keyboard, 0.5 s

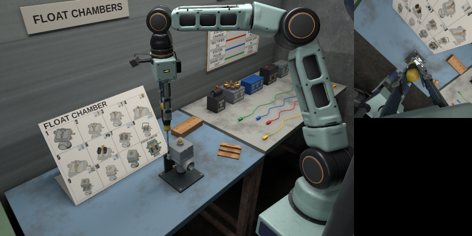R -47 423 748, 1 100 0, -24 0 97, 31. Base. Camera 719, -1 52 86, 100 3 0

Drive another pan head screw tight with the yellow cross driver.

> e13 x9
